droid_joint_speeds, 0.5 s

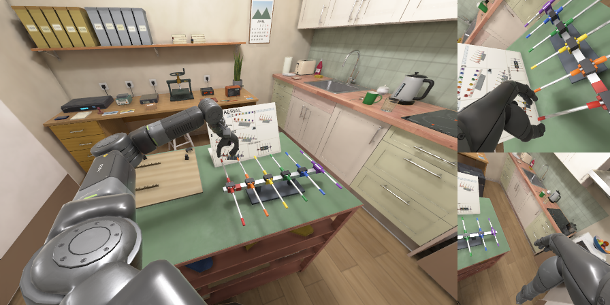R joints 130 28 -72 81 -92 109 -127, 444 -129 520, 0 0 -100, 100 0 0, 96, tips 15 -12 123, 21 106 124, 4 106 125, -13 107 122, -28 104 102. L joints 71 69 -59 96 77 -79 0, 482 402 139, -17 19 -97, -90 36 23, 48, tips 15 -15 124, 24 -79 126, 7 -78 125, -10 -41 66, -22 -39 60. Torso joints 311. Base. Head 38 36. Camera 74 56 556, 62 50 -61, 62 -79 -2

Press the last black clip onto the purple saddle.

[0.00, 0.00, 0.00, 0.00, 0.00, 0.00, 0.00, 0.00, 0.000, 0.000, 0.000, 0.000, 0.000, 0.000, 0.000, 0.000, 0.000, 0.000, 0.000, 0.000, 0.000, 0.000, 0.000, -0.21, 0.49, 0.06, -0.09, 0.19, 0.25, -0.33, 0.50, 0.000, 0.000, 0.000, 0.000, 0.000, 0.000, 0.000, 0.000, 0.000, 0.000, 0.000, 0.000, 0.000, 0.000, 0.000, 0.000, 0.000, 0.000, 0.000, 0.00, 0.00]
